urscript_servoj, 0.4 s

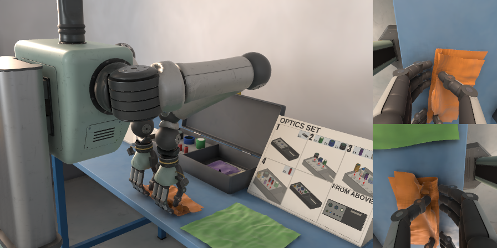R joints 97 12 -125 129 -61 -18 26, 325 -73 23, 7 -1 -100, -99 8 -7, 16, tips 0 -17 145, 23 16 146, 0 16 146, -23 16 146. L joints 92 17 -119 127 -67 -19 12, 340 72 22, 7 -1 -100, 99 -8 7, 13, tips 0 16 145, 23 -14 146, 0 -15 147, -23 -14 147. Torso joints 791. Base. Camera -415 -899 647, 66 69 -30, 72 -69 2
servoj([1.6857, 0.2155, -2.1742, 2.2545, -1.0707, -0.3213, 0.4499]) # right
rq_move(223) # right
set_thumb([0.000, -0.017, 0.145]) # right
set_index([0.023, 0.016, 0.146]) # right
set_middle([0.000, 0.016, 0.146]) # right
set_ring([-0.023, 0.016, 0.146]) # right
servoj([1.5977, 0.3012, -2.0728, 2.2130, -1.1635, -0.3354, 0.2021]) # left
rq_move(229) # left
set_thumb([0.000, 0.016, 0.145]) # left
set_index([0.023, -0.014, 0.146]) # left
set_middle([0.000, -0.015, 0.147]) # left
set_ring([-0.023, -0.014, 0.147]) # left
set_torso([0.791])
set_base([0.000, 0.000, 0.0000])

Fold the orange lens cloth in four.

servoj([1.6725, 0.2005, -2.1764, 2.2788, -1.0598, -0.3056, 0.4815]) # right
rq_move(207) # right
set_thumb([0.000, -0.021, 0.145]) # right
set_index([0.023, 0.020, 0.147]) # right
set_middle([0.000, 0.019, 0.146]) # right
set_ring([-0.023, 0.020, 0.146]) # right
servoj([1.5896, 0.2967, -2.0837, 2.2450, -1.1510, -0.3141, 0.2312]) # left
rq_move(214) # left
set_thumb([0.000, 0.019, 0.145]) # left
set_index([0.023, -0.017, 0.146]) # left
set_middle([0.000, -0.017, 0.147]) # left
set_ring([-0.023, -0.017, 0.147]) # left
set_torso([0.793])
set_base([0.000, 0.000, -0.0003])
